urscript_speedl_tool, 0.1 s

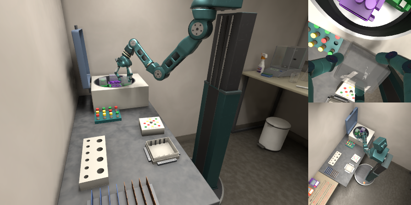R -194 355 1147, 1 100 0, 96 -1 29, 63, tips 0 -40 152, 35 20 152, -34 20 152. Base. Camera 610, 1 42 91, 100 -3 0

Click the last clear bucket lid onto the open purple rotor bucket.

speedl(in_tool([0.209, -0.135, -0.086, -0.02, -0.02, -0.14]), a=5)
rq_move(172)
set_thumb([0.000, 0.000, 0.000])
set_index([0.000, 0.000, 0.000])
set_middle([0.000, 0.000, 0.000])
set_base([0.000, 0.000, 0.00])
